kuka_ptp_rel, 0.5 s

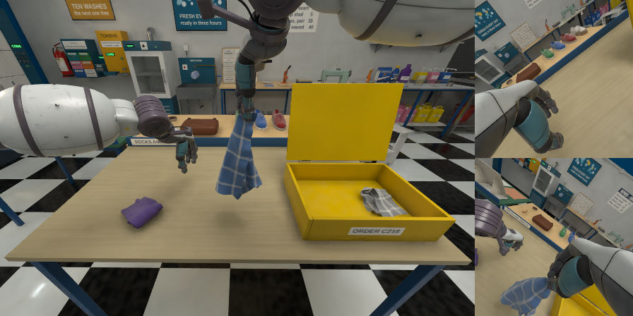R joints 153 37 -94 113 83 -83 72, 679 -26 385, 1 -1 -100, 100 9 0, 0, tips 24 50 153, 32 69 153, 10 63 155. L joints 137 49 -108 104 -112 57 -124, 820 189 143, 0 -1 -100, -99 14 0, 45, tips 21 -26 153, 33 -91 155, 9 -91 154. Torso joints 367. Base. Head 0 32. Camera 246 0 519, 85 0 -52, 0 -100 0

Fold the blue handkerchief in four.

L: GRIP(44.8)
